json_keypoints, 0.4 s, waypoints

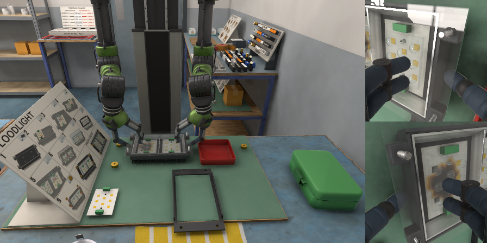R 429 -77 824, 0 50 -87, 0 87 50, 37, tips 0 -29 146, 12 25 147, -12 26 146. L 429 117 824, 1 -50 -86, 0 86 -50, 37, tips 0 29 146, 12 -25 146, -12 -25 146. Base. Camera 1183 70 1347, -87 4 -50, 5 100 1
{"right": {"points": [429.3, -136.7, 927.7, 429.3, -102.0, 809.4, 429.3, -52.2, 837.9], "thumb": [0.0, -28.9, 145.6], "index": [11.5, 25.5, 146.6], "middle": [-11.5, 25.5, 146.4]}, "left": {"points": [428.1, 177.7, 928.1, 428.8, 142.0, 810.1, 429.0, 92.9, 838.6], "thumb": [0.0, 28.6, 146.0], "index": [11.5, -25.1, 146.5], "middle": [-11.5, -25.3, 146.4]}, "base": [0.0, 0.0, 0.000]}

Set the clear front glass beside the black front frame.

{"right": {"points": [429.9, -136.5, 929.8, 429.9, -93.7, 816.0, 429.9, -59.8, 835.5], "thumb": [0.0, -18.7, 142.9], "index": [11.5, 18.2, 145.1], "middle": [-11.5, 19.2, 144.9]}, "left": {"points": [427.9, 176.6, 930.5, 428.7, 132.0, 817.6, 428.8, 100.3, 836.1], "thumb": [0.0, 17.4, 142.7], "index": [11.5, -17.8, 145.0], "middle": [-11.5, -18.0, 144.9]}}
